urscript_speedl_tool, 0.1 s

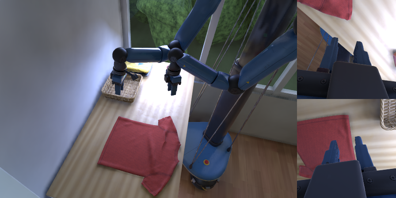R -138 801 764, -9 99 -8, 25 10 96, 33. L 154 801 769, 3 99 -10, -33 10 94, 33. Base. Camera 1036, 2 75 66, 100 -3 0

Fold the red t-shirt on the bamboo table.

speedl(in_tool([-0.003, 0.006, 0.080, 0.00, 0.00, 0.00]), a=5) # right
rq_move(166) # right
speedl(in_tool([0.000, 0.010, 0.087, 0.00, 0.00, 0.00]), a=5) # left
rq_move(167) # left
set_base([0.000, 0.000, 0.00])
